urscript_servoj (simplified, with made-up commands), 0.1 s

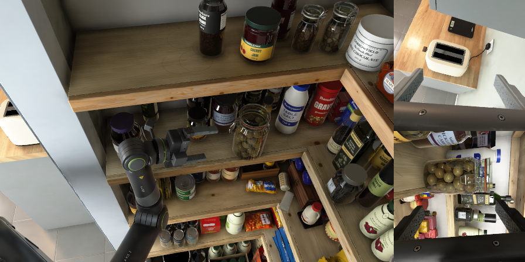R joints 69 -8 110 -52 -107 97, 609 -197 1442, 80 -54 -27, 22 -15 96, 110. L joints 31 130 99 -80 92 64, 382 549 1512, 45 47 -76, 80 -59 11, 110. Torso joints 828. Camera 191 -458 2130, 50 36 -79, 58 -82 0
right: servoj([1.2082, -0.1311, 1.9186, -0.9075, -1.8713, 1.7014])
right: rq_move(0)
left: servoj([0.5449, 2.2631, 1.7307, -1.3925, 1.5977, 1.1152])
left: rq_move(0)
set_torso([0.828])

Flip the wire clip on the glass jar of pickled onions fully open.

right: servoj([1.2078, -0.1335, 1.9202, -0.9095, -1.8712, 1.7002])
left: servoj([0.5478, 2.2610, 1.7310, -1.3940, 1.6000, 1.1153])
